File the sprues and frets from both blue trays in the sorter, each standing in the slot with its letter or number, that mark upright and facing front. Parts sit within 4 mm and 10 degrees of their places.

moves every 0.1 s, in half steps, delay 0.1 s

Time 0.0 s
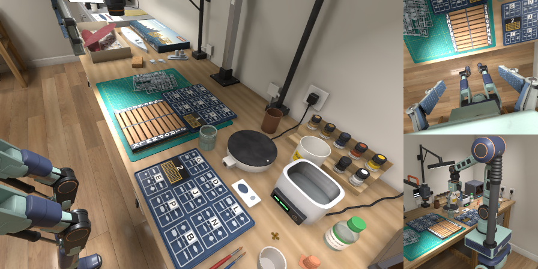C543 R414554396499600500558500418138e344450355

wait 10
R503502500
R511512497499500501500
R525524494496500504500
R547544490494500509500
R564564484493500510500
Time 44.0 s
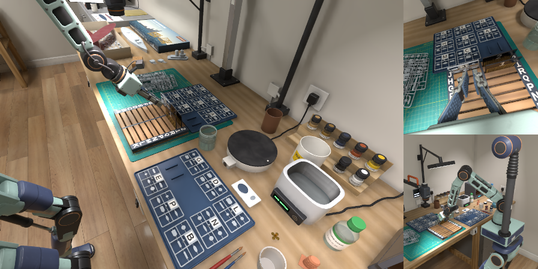C543 R460618426551580530552499415014e391483381

R504480490481500534500
R504482490479500532500
R502484489479500532500
R503486487479500532500
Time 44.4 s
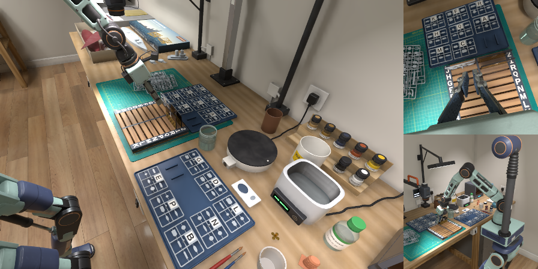C543 R461614424532593519552499415014e391481379

R506486487479502532500
R505484488481502534500
R503486487481500534500
R503486487479500532500
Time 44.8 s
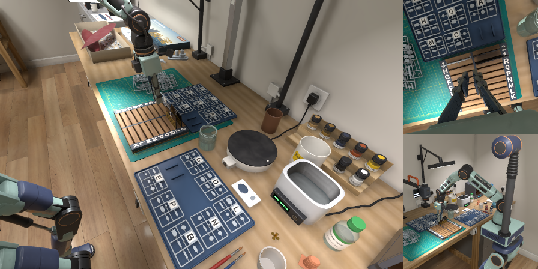C543 R462610421505600503552500414014e400487380

R504486490479500532500
R504486490479500532500
R503488487481500534500
R502490489482502532500
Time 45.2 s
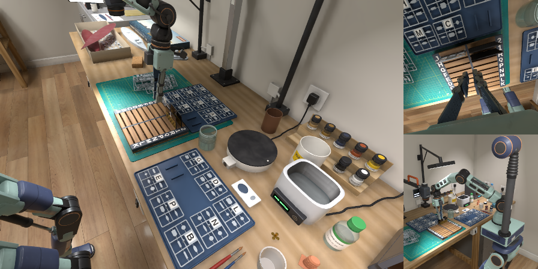C543 R463606419481597488552499415014e412500382

R504490490481502531500
R502490491485500526500
R500494494490500518500
R497496497494500510500
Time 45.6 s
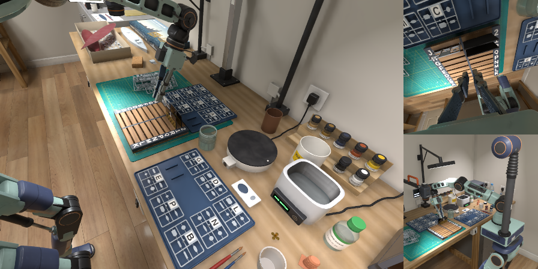C543 R464604417463590477551499414014e422518381

R498500499498500506500
hold
hold
hold
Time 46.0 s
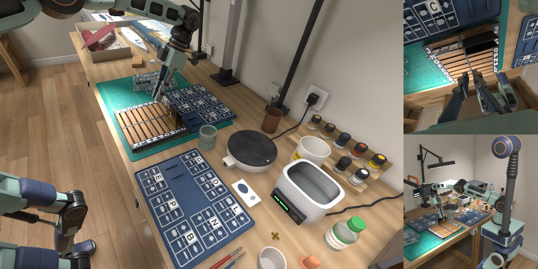C543 R464604417461589476551500414014e424521381

hold
B504501500
B513505500
B525510500
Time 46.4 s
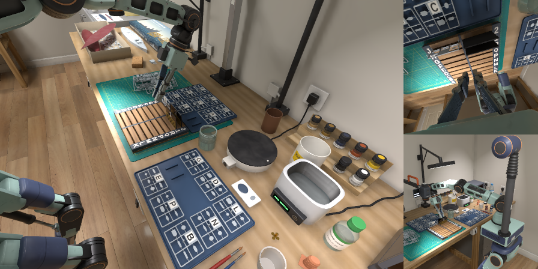C543 R465604419461589476551500414014e425521383

B537515499
B547519499
B553522499
B556523500
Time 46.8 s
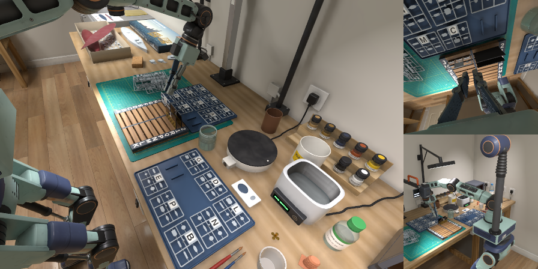C543 R478604435461589476551500414014e438520399

B555523500
B552521499
B544518499
B533513500
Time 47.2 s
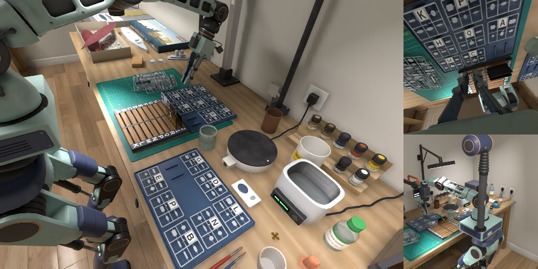C543 R492604455460589476551500414014e452521419

B522509500
hold
hold
hold
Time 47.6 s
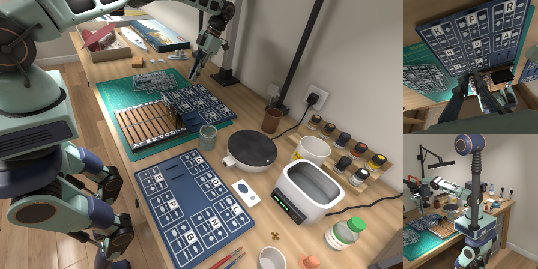C543 R496604460460589476551500414014e456521424

hold
hold
hold
hold
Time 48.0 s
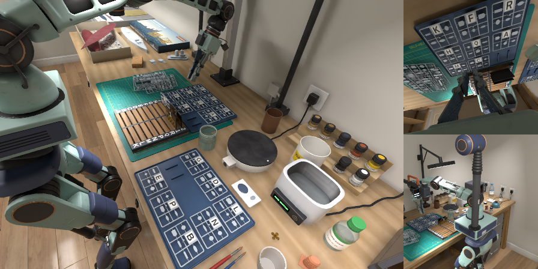C543 R496604460460589476551500414014e456521424

hold
hold
hold
hold
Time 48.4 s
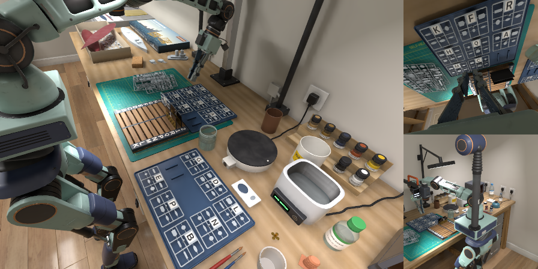C543 R496604460460589476551500414014e456521424

hold
hold
hold
hold
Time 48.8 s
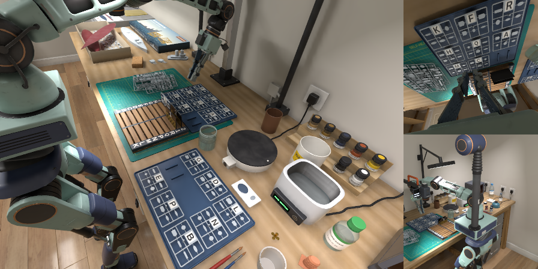C543 R496604460460589476551500414014e456521424

hold
hold
R496510507
R491524516501500498500
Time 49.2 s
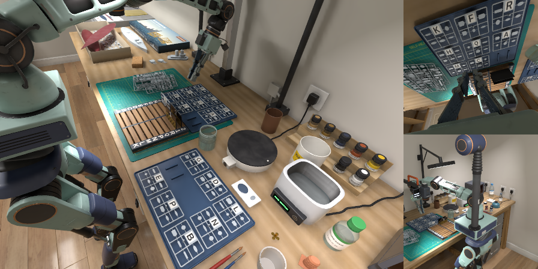C543 R496604460461589476551500414014e456521424

R483546528
R477560538503500497500
R473570546503498497500
R475568547503498497500
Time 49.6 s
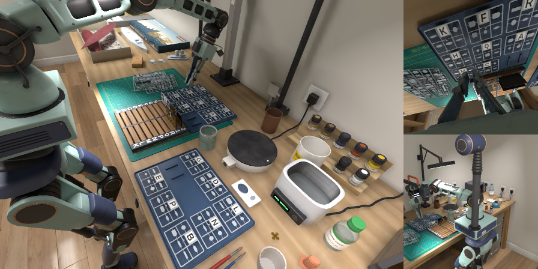C543 R491617468462590477552500414014e454530427

R481558534503500497500
R490542521
R496528510
R500524503
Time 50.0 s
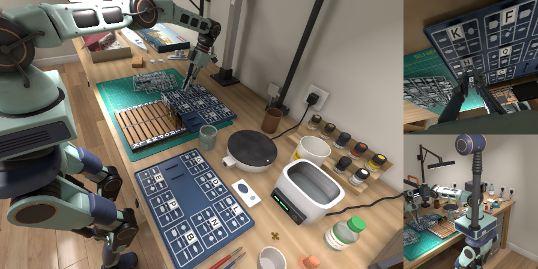C543 R488627473463590478552500414014e454540429

hold
hold
R500500500500500500486
hold
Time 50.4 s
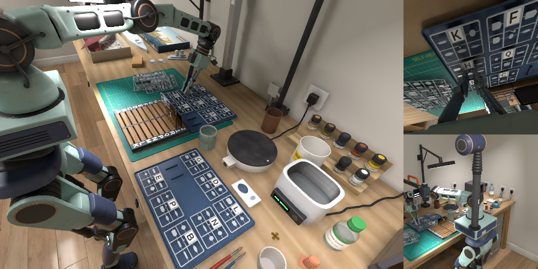C543 R488629473463590478551500414014e454541428

hold
hold
hold
hold
